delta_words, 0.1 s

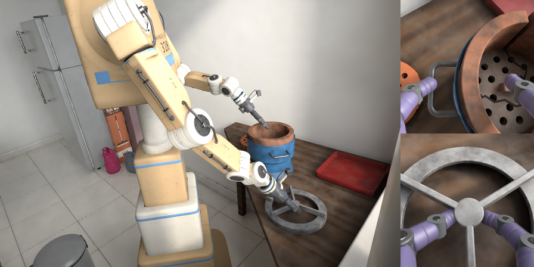R 254 648 704, 61 77 19, 30 0 -95, 24, tips 0 -19 145, 0 21 146. L 235 500 1082, 61 79 -9, 7 -17 -98, 75, tips 0 50 147, 0 -42 147. Base. Camera 682, -5 43 90, 99 11 0

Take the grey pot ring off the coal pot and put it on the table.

R right 0 tipaway 0 close 15t500529485i500462481 L right 0 tipaway 0 close 18t500492500i500512500 B500500500
